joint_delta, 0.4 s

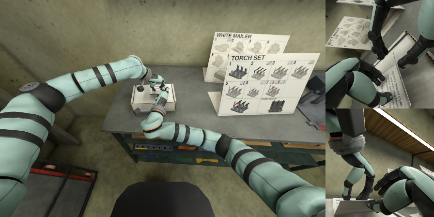R joints 54 13 -62 98 -6 -120 152, 552 10 114, 88 9 -47, 43 -58 69, 20, tips 13 23 104, 18 55 105, 4 55 105. L joints 84 42 -69 80 98 -53 -3, 612 28 88, 22 1 -98, -36 93 -7, 24, tips 13 -22 104, 18 -59 105, 4 -58 105. Torso joints 231. Base. Head 0 43. Camera 148 0 489, 63 0 -78, 0 -100 0

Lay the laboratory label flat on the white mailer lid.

R494497503515498489492499t500500500i500500500m500500500 L495499499500497505499507t508507501i500500500 B500500500
